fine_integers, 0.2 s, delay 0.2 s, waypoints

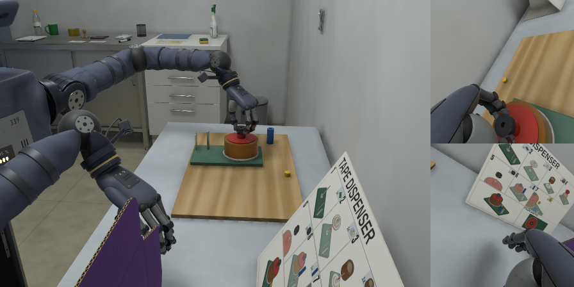R 538 -60 119, 0 0 -100, 100 0 0, 96, tips 15 -12 123, 21 106 124, 4 106 125, -13 107 122, -28 104 102. L 504 524 116, 0 1 -100, -96 28 1, 27, tips 16 -25 124, 24 -68 125, 6 -67 125, -10 -43 56, -22 -42 51. Base. Camera 918 -534 556, -40 83 -40, 90 43 -1
53823,-6034,11862,22210,22206,0,9600,1494,-1204,12306,2111,10564,12424,395,10632,12533,-1255,10668,12163,-2816,10435,10223,50413,52399,11637,-18910,25082,109,2743,1566,-2524,12399,2412,-6802,12520,627,-6731,12493,-999,-4265,5582,-2182,-4191,5073,0,0,0

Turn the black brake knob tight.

53873,-6032,11850,22216,22214,-5,9600,1492,-1200,12307,2112,10562,12425,393,10631,12533,-1256,10666,12164,-2816,10434,10224,50439,52321,11542,-8777,30209,98,1369,1773,-4152,11991,2218,-6131,12324,652,-6225,12297,-1012,-4292,5576,-2101,-4108,5127,5,-9,4
